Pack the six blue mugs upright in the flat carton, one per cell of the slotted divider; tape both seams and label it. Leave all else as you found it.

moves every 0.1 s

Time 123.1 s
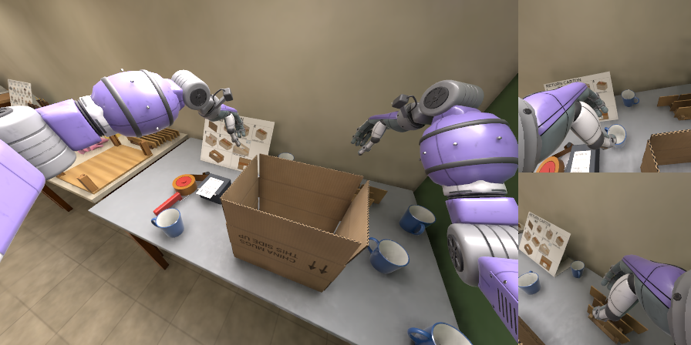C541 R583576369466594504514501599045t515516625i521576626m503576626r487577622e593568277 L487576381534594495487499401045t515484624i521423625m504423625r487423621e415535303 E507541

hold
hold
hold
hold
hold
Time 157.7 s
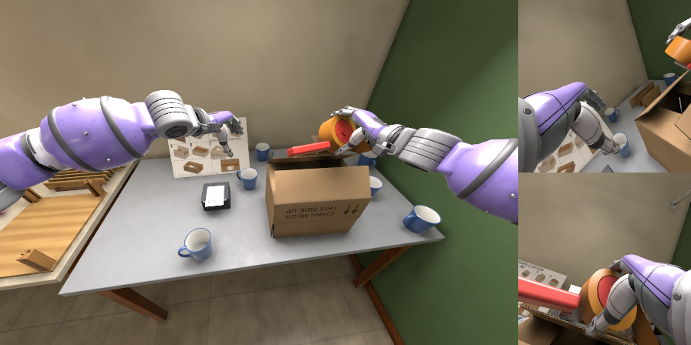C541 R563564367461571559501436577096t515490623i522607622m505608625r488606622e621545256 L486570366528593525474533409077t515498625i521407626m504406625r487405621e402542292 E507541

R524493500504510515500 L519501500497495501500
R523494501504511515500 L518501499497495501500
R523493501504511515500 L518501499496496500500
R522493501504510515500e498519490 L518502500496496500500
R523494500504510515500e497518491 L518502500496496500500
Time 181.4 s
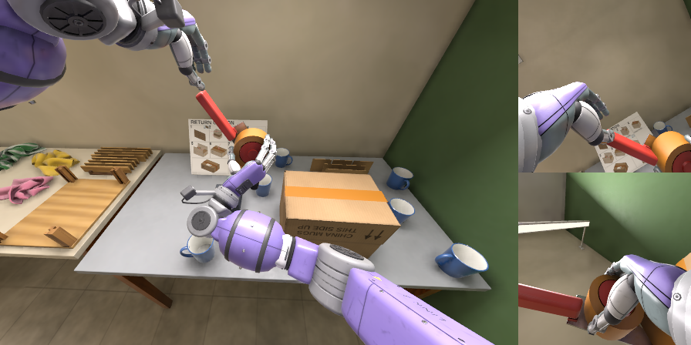C541 R497562351501475597594466490094t514494624i521601625m504604626r487607622e540587279 L472521349514585550491551415030t515476624i521431626m504431625r488430622e395522285 E507541

R498477500500500502500e497492508 L455501496
R499487500e497495504 L475500497
R500495500501500501500e498498501 L493499499
Re499499500
hold
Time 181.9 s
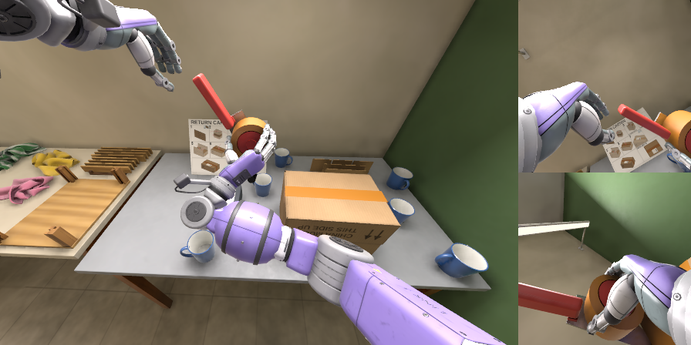C541 R496556351502475597595469490094t515494624i521601624m503604626r486607622e539585281 L460521348514586550491551414030t515476624i521431626m504431625r488430622e388525275 E507541

hold
hold
R499500499 L499500500
R499500499
hold
hold
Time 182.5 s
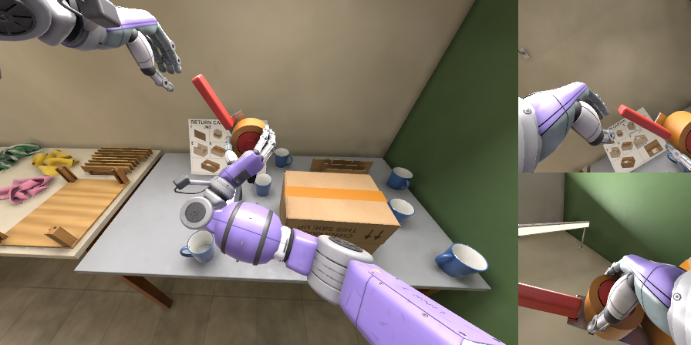C541 R496556351502475597594469490094t515494624i521601624m503604626r486607622e539585281 L459521348514586550491551414030t515476624i521431626m504431625r488430622e388525275 E507541

R505500501497497494500t497516501m501485501 L501504501499501499500
R510501503493493488500 L502508503499502499500
R513501503492492486500e537507498 L503510504499503500500
R513500503492492486500e535508494 L503510504499503500500
R513501503493492486500 L503510503499503499500
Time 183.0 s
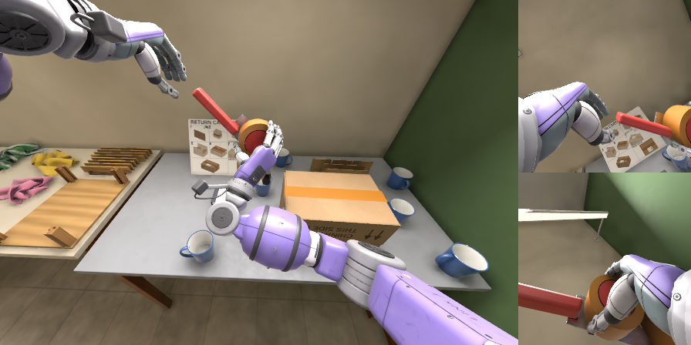C541 R501557352485489598586449507094t515493624i521601624m504604626r486607622e553587279 L461525349517586547488550414030t515476624i521431626m504431625r488430622e387526274 E507541

R513501503493491486500 L503510504499503499500
R516502505493491486500 L504514506499503500500
R519502506493492486500 L505516507499503500500
R520502506492492486500 L505518507499503499500
R520502506492492486500 L504518506499504499500
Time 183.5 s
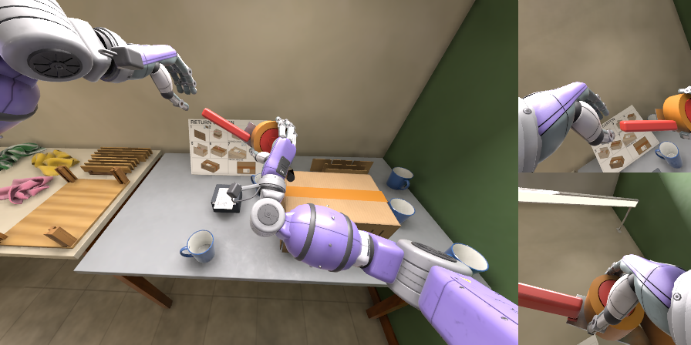C541 R509560355469510595567431529094t515493624i521601624m504604626r486607622e575584277 L463533352521587544483548414030t515476624i521431626m504431625r488430622e387529274 E507541

R520503506493492487500e540481496 L504517506499503500500
R520502506493492486500 L504517507499503500500
R519502506492492486500 L505517507499503499500
R520502506492491486500 L505518507499503499500
R519502506492491486500t496516501i498490502r505484503 L505517507499503500500
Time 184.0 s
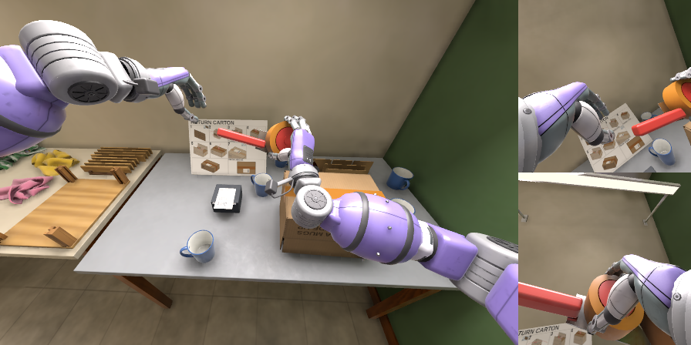C541 R519562358460532586541423548094t515493624i521601624m504604626r486607622e595573274 L466543356524588541479546414030t515476624i521431626m504431625r488430622e387532275 E507541

R520502507492492486500 L505517507499503500500e501502502
R519502507492492486500 L505517507499503499500
R519502506493492486500 L505517507499503499500
R519503506492492486500e522469493 L505518507499503499500
R519502507492492486500e519467494 L505518507499504500500
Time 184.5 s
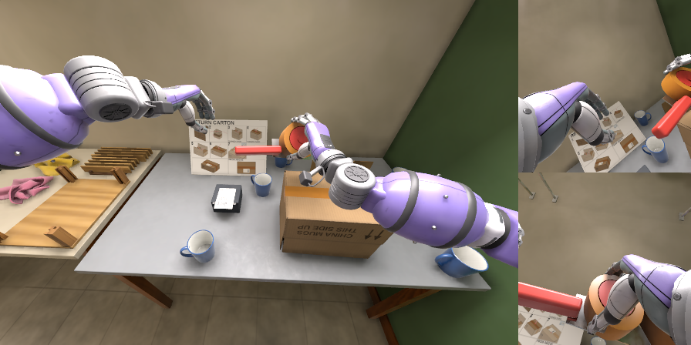C541 R529565361459555573513424564095t515493624i521602624m504604626r486607622e608558270 L469552360527588538474545414030t515476624i521431626m504431625r488430622e389534277 E507541

R519502507492492486500e516468495 L504518507499503500500
R519502507492491486500e513468495 L504517507499503499500
R519502507492491486500e510467497 L505517507499503499500
R518500507493492485500e507463498 L505516507499503499500
R518503506492492485500 L505518507499503500500
